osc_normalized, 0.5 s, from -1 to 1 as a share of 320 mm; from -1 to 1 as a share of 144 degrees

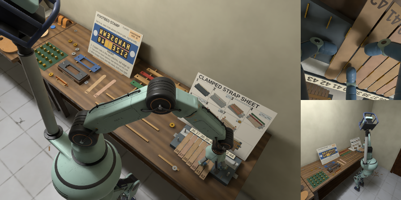R 301 -464 860, 0 2 -100, 0 100 2, 47, tips 0 -32 133, 27 16 133, -26 16 132. Base. Camera -245 -525 1954, 48 39 -79, 63 -77 0

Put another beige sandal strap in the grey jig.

[0.008, 0.164, 0.171, -0.001, -0.001, -0.044, 0.34, 0.000, 0.000, 0.000, 0.000, 0.000, 0.000, 0.000, 0.000, 0.000, 0.000, 0.000, 0.000]
